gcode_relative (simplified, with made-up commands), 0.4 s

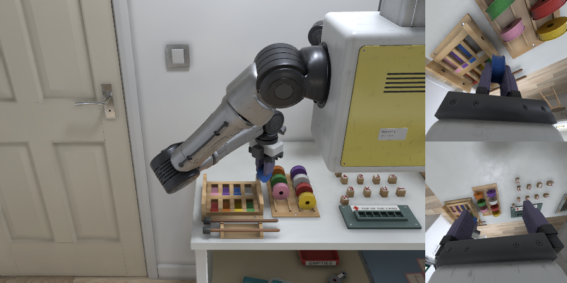R 541 33 329, 0 0 -100, 0 -100 0, 94. L 327 214 137, 0 -1 -100, -73 -69 0, 20. Base. Camera -732 363 824, 87 1 -49, 0 -100 -1

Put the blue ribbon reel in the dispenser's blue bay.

T2 G91 G1 X23.2 Y41.5 Z-0.3 A0.3 B0.0 C16.9 S11.9
